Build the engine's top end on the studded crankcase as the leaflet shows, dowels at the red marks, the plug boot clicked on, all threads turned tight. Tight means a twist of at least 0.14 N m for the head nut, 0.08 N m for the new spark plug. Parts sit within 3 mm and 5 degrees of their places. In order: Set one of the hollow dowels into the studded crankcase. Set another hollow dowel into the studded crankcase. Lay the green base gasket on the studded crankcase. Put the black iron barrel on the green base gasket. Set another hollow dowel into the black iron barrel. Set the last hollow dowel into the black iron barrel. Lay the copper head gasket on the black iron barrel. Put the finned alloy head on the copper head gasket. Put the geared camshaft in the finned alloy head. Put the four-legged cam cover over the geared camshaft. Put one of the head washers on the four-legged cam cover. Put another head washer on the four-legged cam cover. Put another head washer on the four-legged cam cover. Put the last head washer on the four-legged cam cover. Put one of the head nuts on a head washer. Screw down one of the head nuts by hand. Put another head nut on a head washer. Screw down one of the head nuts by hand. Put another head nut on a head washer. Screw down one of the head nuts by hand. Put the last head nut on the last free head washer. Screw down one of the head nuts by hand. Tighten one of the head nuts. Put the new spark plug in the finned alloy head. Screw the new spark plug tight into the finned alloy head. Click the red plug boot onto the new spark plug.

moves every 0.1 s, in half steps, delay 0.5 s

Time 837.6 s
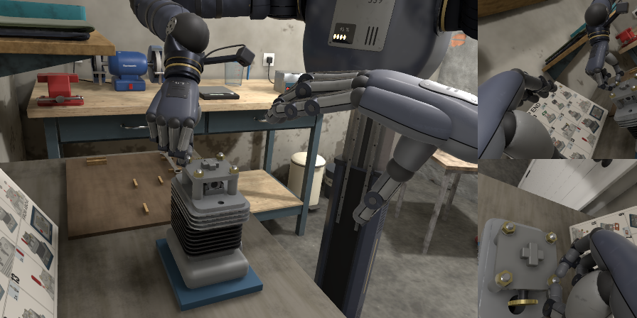C522 R483557392500600500494500400002t519534606i518558608m506545563r490542557l478542551e449495488 L524529333449576540560565453096t515512623i521394624m504393625r487393621l472397603e613524355

hold
hold
R497502503502512501500
R496502505502522501500
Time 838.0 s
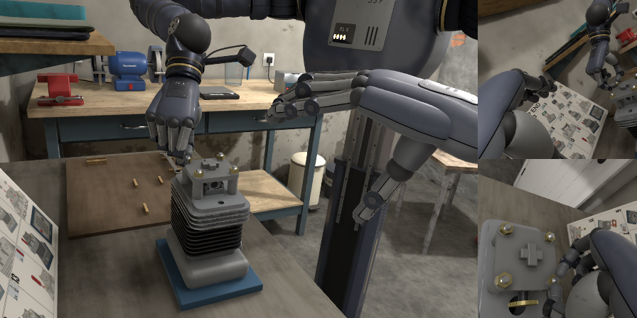C522 R483557392500600500492500400002t519534606i518558608m506545563r490542556l478542551e449495488 L524529333449576540560565453096t515512623i521394624m504393625r487393621l472397603e613524355

R497502503500516500500
R497502503
hold
hold
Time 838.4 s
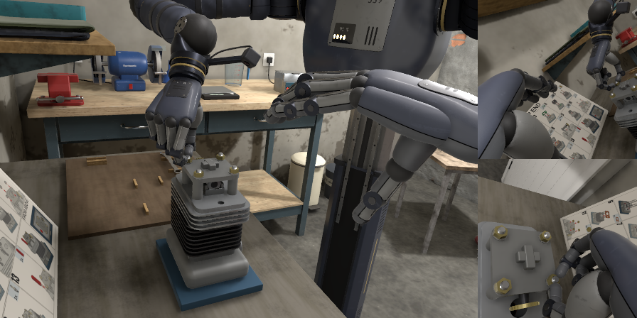C522 R483557392500600500482500402002t519534607i518558608m506545563r490542556l478542551e449496488 L524529333449576540560565453096t515512623i521394624m504393625r487393621l472397603e613524355

Rt500507497i502492496
Rt499500500i500499500
Rt500498500i500501500
Rt500497500i499503500
